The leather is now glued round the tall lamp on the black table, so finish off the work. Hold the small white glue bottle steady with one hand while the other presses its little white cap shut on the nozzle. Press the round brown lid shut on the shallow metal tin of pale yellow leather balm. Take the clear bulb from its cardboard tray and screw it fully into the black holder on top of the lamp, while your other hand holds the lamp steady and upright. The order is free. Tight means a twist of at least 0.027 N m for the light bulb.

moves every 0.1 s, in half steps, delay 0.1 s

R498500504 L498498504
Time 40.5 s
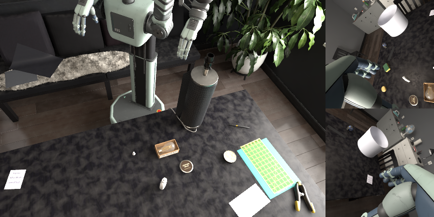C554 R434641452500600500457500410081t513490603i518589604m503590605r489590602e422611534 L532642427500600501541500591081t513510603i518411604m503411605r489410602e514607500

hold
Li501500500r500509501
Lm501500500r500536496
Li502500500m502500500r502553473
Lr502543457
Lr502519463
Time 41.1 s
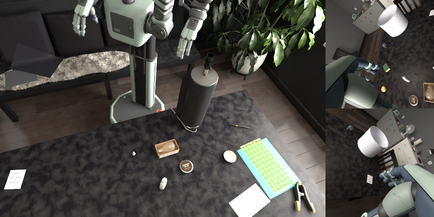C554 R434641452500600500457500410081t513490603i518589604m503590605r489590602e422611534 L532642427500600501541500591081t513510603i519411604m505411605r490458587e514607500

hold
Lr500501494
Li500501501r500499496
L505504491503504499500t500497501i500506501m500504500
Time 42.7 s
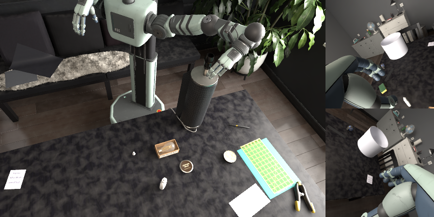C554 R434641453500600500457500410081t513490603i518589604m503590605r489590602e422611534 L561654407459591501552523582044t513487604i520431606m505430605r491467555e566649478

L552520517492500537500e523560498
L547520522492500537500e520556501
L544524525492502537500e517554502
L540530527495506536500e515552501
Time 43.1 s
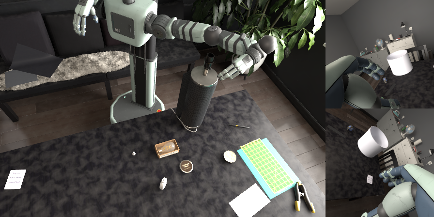C554 R435641452500600500457500410081t513490603i518589604m503590605r489590602e422611534 L573658409436576496543541580049t513491604i520429606m505429605r491466556e572662478

L538536531499508538500e512550504
L532540534501512537500e509546505
L527544539503514533500e508542502
L519542537504514527500
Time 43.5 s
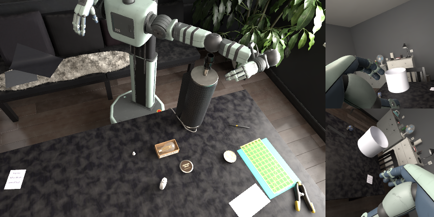C554 R434641452500600500457500410081t513490603i518589604m503590605r489590602e422611534 L580664415417556499535553577049t513491604i520429606m505429605r491466556e574672479

L510532532505512521500
L502522526506510514500
L499522524505510512500
L499524524506510510500
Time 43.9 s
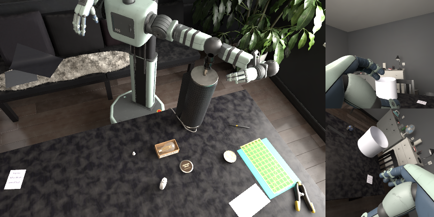C554 R434641452500600500457500410081t513490603i518589604m503590605r489590602e422611534 L584671421409542508533556576049t513491604i520429606m505429605r491466556e575677480

L498522521507508508500
L499518520506506505500e505514507
L497514519506504505500e505512512
Re500498496 L496512521506504505500e511502522
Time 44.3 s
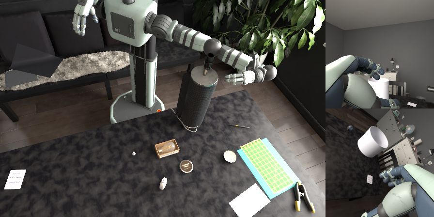C554 R434641452500600500457500410081t513490603i518589604m503590605r489590602e422611534 L585676424408535516533554577049t513491604i520429606m505429605r491466556e576680481

L495512522507506504500e514498525
L495512522507506504500e512498524
L494512524507506504500e511502522
L494514524509506505500e508506520
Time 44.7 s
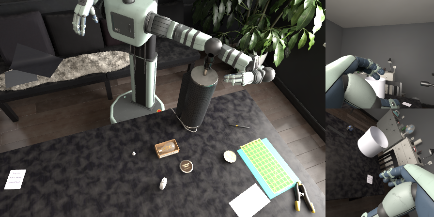C554 R434641452500600500457500410081t513490603i518589604m503590605r489590602e422611534 L585679428407531520534552578049t513491604i520429606m505429605r491466556e578681486

L496520529516506504500
L494526538523506503500
L491526545532504499500
L489518544535500493500
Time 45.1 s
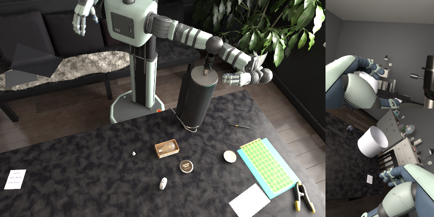C554 R434641452500600500457500410081t513490603i518589604m503590605r489590602e422611534 L584684433407526527536544582049t513491604i520429606m505429605r491466556e581683491

L487510538535496489500
L488502532532492485500
L489496526530490486500
L490492520525490486500
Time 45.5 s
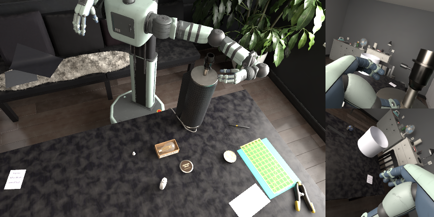C554 R434641453500600500457500410081t513490603i518589604m503590605r489590602e422611534 L582686441409526531536516592049t513491604i520429606m505429605r491466556e585679507

L491490513520492488500
L495490511514492489500
L496494507508494493500
L497496505
